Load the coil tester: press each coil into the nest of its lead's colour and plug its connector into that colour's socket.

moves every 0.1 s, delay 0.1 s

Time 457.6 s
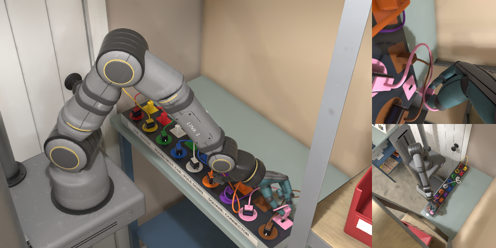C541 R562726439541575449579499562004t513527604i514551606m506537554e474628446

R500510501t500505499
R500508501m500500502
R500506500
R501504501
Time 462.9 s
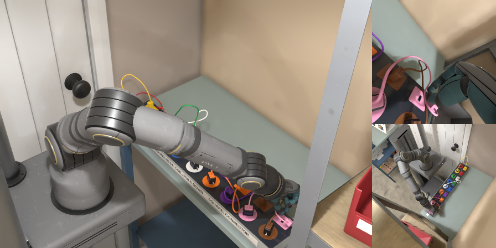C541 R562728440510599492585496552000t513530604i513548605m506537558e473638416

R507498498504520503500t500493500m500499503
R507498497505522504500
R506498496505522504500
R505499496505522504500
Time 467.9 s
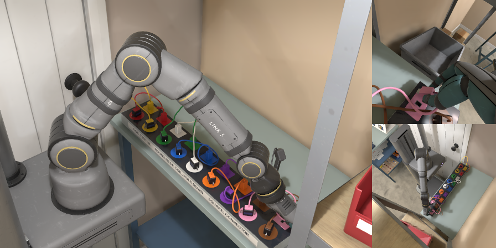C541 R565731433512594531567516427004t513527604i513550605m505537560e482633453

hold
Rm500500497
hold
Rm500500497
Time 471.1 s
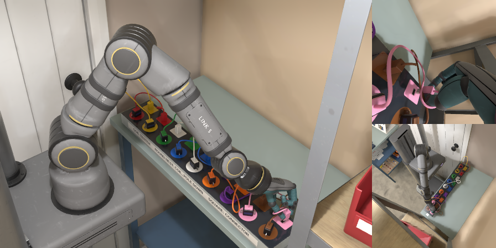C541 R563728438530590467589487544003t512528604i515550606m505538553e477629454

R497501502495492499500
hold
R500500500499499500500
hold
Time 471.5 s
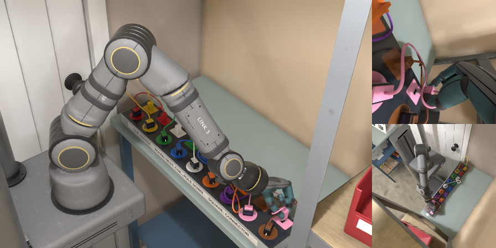C541 R562728439535586464583489555003t512528604i515550606m505538553e477629454

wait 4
R500500500
hold
hold
R500501500
R500502500500499500500
R500503500
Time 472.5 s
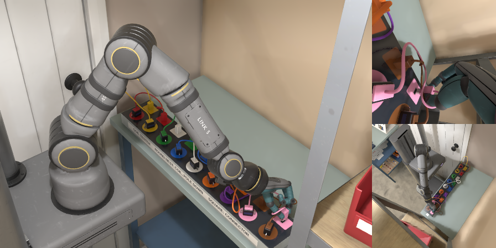C541 R562728438535586464583489555003t512528604i515550606m505538553e477629454

R500503500
R500503500
R500503500
R501502501
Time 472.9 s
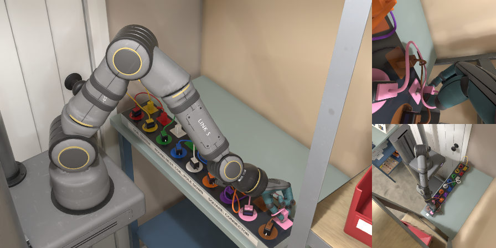C541 R562729438536586464582489556003t512528604i515550606m505538553e478630454

R502502502
R503502502
R503501502
R501502501
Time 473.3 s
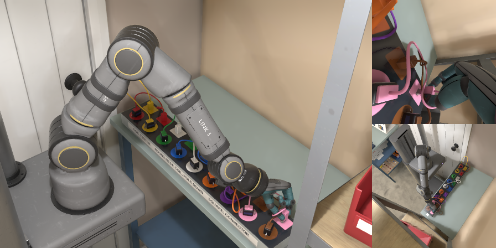C541 R563730439536586464582489556003t511528604i515550606m505538553e478630454

R499502499501500501500
R499502498505501504500
R500502498509502507500
R500502498511503508500
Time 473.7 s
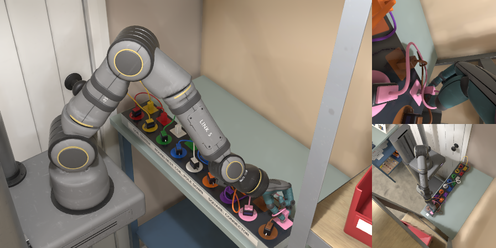C541 R562730439534588466583489555003t510529604i515551606m505538553e479630454

R501501498510503508500
R500501499509502507500
R501501499508502506500
R501501499507502506500
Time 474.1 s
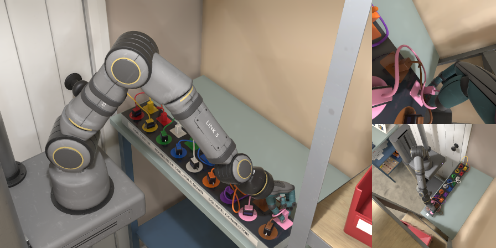C541 R562730439525594476585490552003t510529604i515551606m505538553e478630448

R501501499507502506500
R501501499508502506500
R500501499507502505500
R500501500505501504500
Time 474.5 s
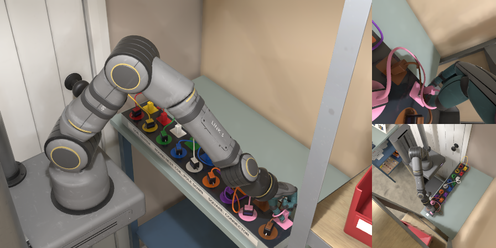C541 R562730438519597483587491549003t510529604i515551606m505538553e479631445

hold
hold
hold
hold
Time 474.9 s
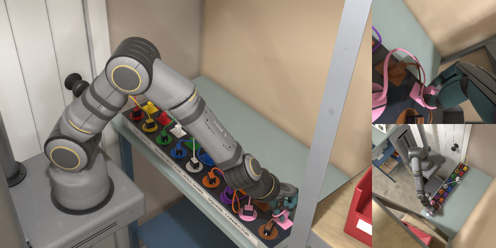C541 R562730438517598486587492548003t510529603i515551606m505538553e479631444

Rt504515495i501482493
R500504500502500502500t505519493i502478490
R499506500503500503500t505520493
hold
hold
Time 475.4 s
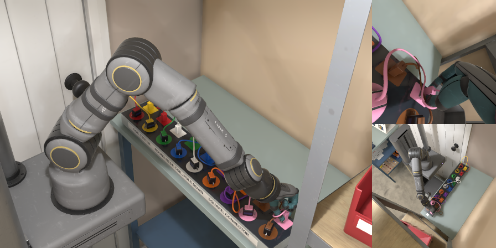C541 R562730439516598487587492548002t509529603i513551606m505538553e480631444

hold
hold
R500505500500501501500
R500507501499503499500
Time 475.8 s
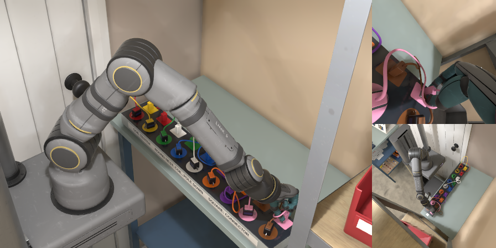C541 R562730439515598489587493548002t508530603i513551606m505538553e480631444

R498509501498506498500
hold
hold
hold
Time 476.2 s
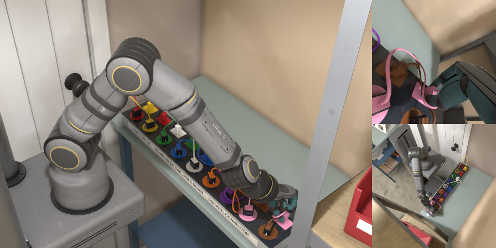C541 R562731439516598486590491544002t508530603i513551606m505538553e479631444

hold
hold
R499506501
R498506502496499497500
R497507503493498494500
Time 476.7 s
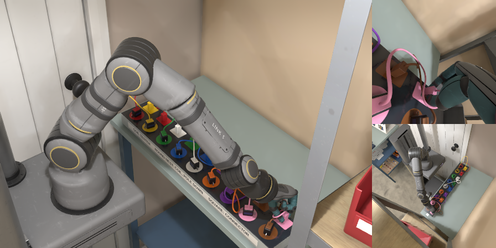C541 R562731439517598486590491543002t508530603i513551606m505538553e479631444

R497509502493499494500
R498509500
hold
R499506500499500500500
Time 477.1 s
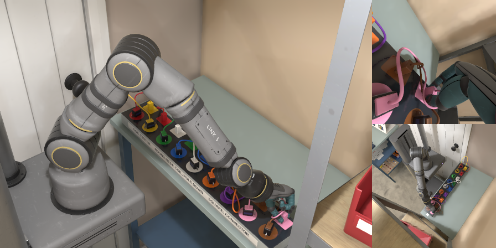C541 R562732439523595480589488545002t507530603i513551606m505538553e479631447

hold
R499506500
hold
hold
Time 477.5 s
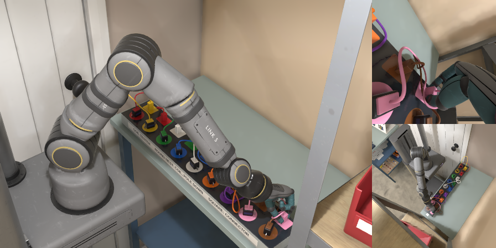C541 R562732439524595479588488545002t507530603i513551606m505538553e480631447

R499504500t507517494i503480492
R499503500500500500500t506505498i501492496m500499504
R500501500t506491501i499506499m500498507
R500499501t505486501i495511499m500500506
Rt505485501i497512500m500500506
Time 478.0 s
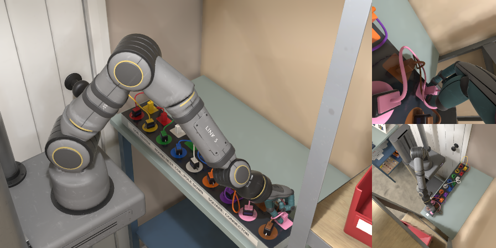C541 R562733439524595479588487545003t509529603i516552605m505536556e480631447

Rt503487500i498509500m500501506
Rt502490500i499503500m500500504
Rm500500501
Rt500494500i500499500
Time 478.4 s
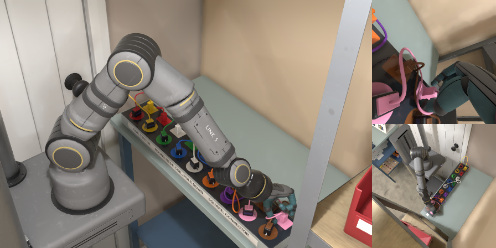C541 R562732439524595479588488545021t514516604i513563605m505537563e479631447

hold
R499495500t499497501
R497487502t498497501
R495475505500500499500t498498501
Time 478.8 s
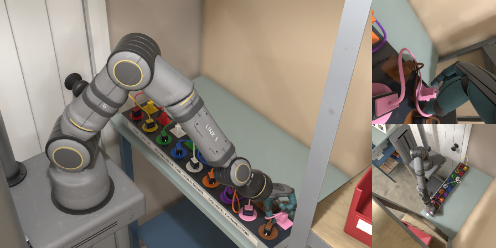C541 R562732439524595479588488545023t514513604i513563605m505536563e479631447

R492463507500500498500t498499500
R491454509500500496500t499500500
R490450509499500494500t499501500
R490449508499500492500t500503500
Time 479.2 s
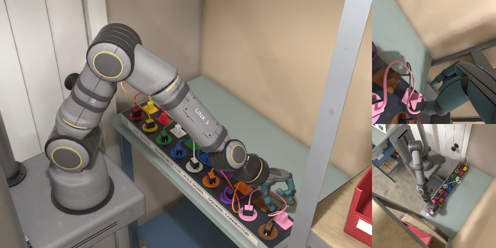C541 R559719441527594479588485545024t512513605i513563605m505536563e470626447

R491448507499500492500t500503500
R492453506499500493500
R494460504500500495500t500502500
R496472502500500497500
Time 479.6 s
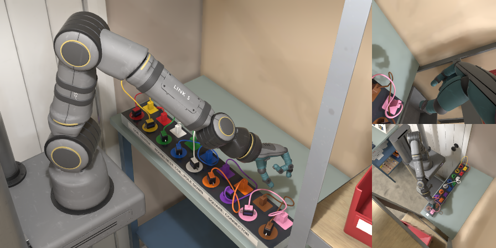C541 R556703444535591478586478545021t512515605i513563605m505536563e456621449

R498484501
hold
hold
hold
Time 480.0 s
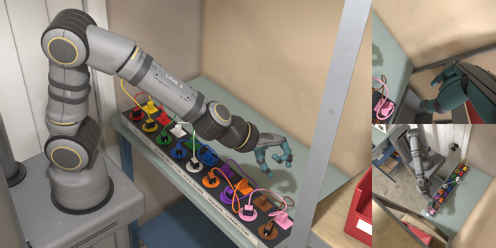C541 R555697444537590478586476545020t513516605i513563605m505536563e450620449

hold
hold
hold
hold
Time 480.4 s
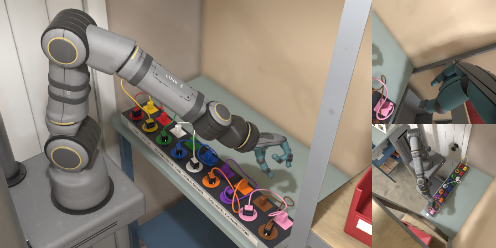C541 R555697444537590478586476545020t513516605i513563605m505536563e450620449

hold
hold
hold
hold
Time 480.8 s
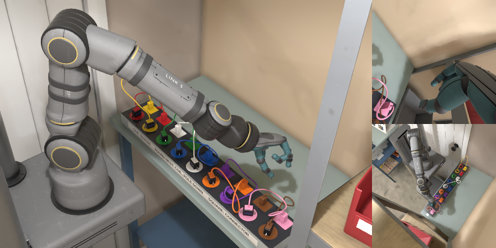C541 R555697444537590478586476545020t513516605i513563605m505536563e450620449

done
